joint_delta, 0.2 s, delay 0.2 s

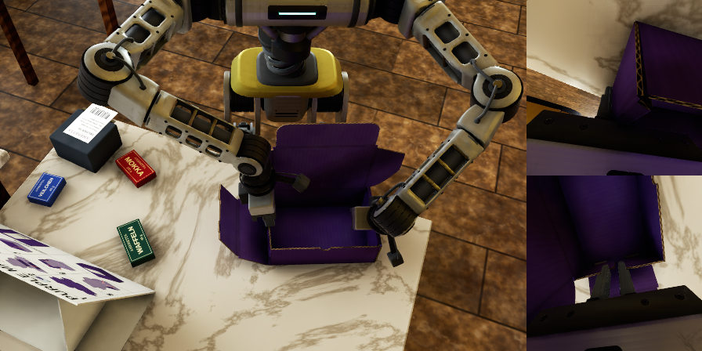R joints 96 27 -116 105 -88 56 -16, 400 -55 74, 0 18 -98, 100 1 0, 16. L joints 84 31 -114 81 -67 83 45, 376 169 25, -51 -1 -86, 2 -100 0, 9. Torso joints 422. Base. Camera 985 -91 987, -61 2 -80, 1 100 2

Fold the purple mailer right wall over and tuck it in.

R494496496493498499497501 L484489496471509512483506 T498 B500500500
